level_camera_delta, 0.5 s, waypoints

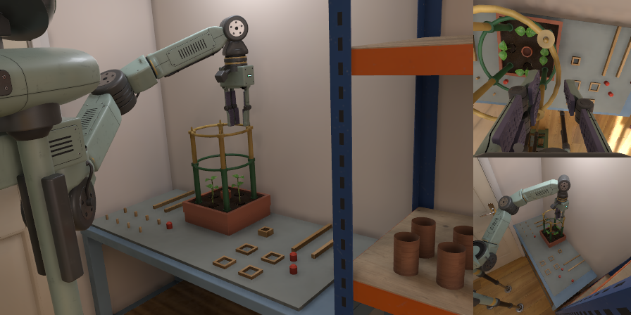R -7 218 1255, 0 100 -1, 82 -1 -58, 31. Base. Camera 543, -2 25 97, 100 7 0

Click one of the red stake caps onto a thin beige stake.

R398475500505497497501 B500500500
